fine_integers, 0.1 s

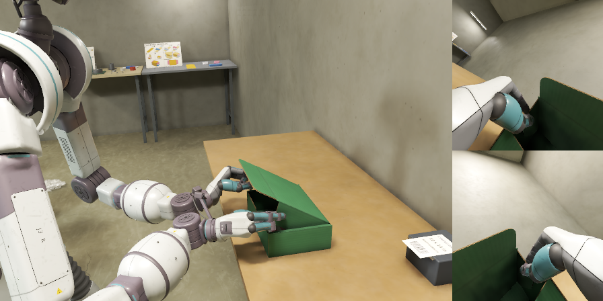R 636 -127 120, 98 18 -11, 21 -89 40, 0, tips 27 51 153, 24 70 156, 9 55 79. L 633 112 117, 98 -19 -11, -22 -89 -41, 0, tips 24 -50 153, 24 -71 155, 9 -55 79. Base. Camera 385 -996 666, 13 93 -36, 99 -16 -5
63641,-12677,12003,21316,6634,19844,0,2689,5085,15315,2424,6995,15554,895,5523,7893,63277,11191,11709,-21335,6732,-19812,0,2353,-5026,15284,2414,-7105,15494,898,-5546,7869,0,0,0

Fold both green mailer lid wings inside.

63610,-12357,11137,21251,6790,19874,0,2481,6976,14516,2909,4338,14424,895,5531,7894,63238,10868,11044,-21248,6896,-19841,0,2031,-6959,14482,2867,-4603,14479,894,-5548,7861,2,16,-1
